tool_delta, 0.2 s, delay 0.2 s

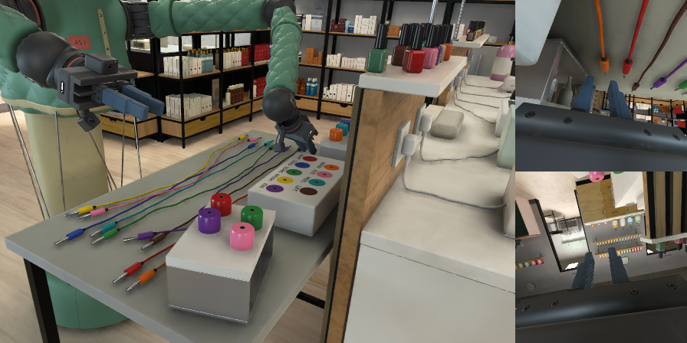R -154 140 551, 87 24 -44, 44 3 90, 24. L 168 378 1085, 50 73 47, -68 -1 73, 24. Camera 425, 2 39 92, 100 -4 0

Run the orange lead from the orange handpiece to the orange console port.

R539484514547520540500 L500501503500500500500
